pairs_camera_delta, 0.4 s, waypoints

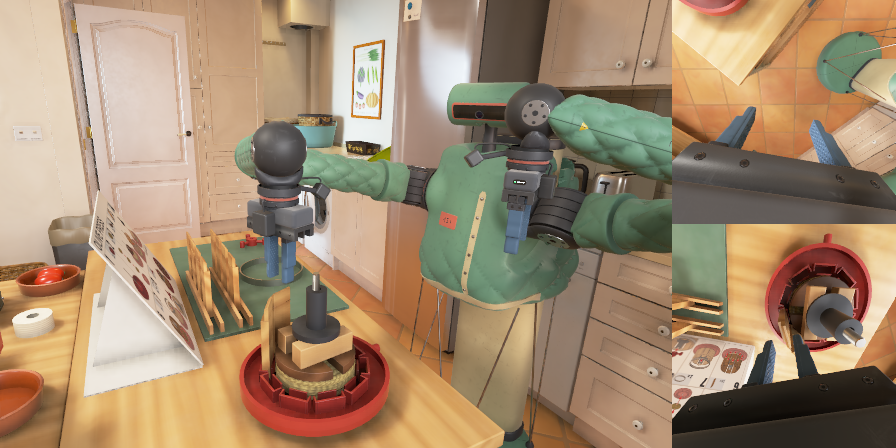R -96 83 706, -3 96 28, 78 20 -59, 26. L 307 26 703, -2 96 28, 53 -23 82, 76. Base. Camera 476, 2 -96 -28

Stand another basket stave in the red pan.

R: position x=-34 y=-81 z=+36 rotation rx=-0.5 ry=+28.0 rz=+8.3 | L: position x=+0 y=+0 z=+0
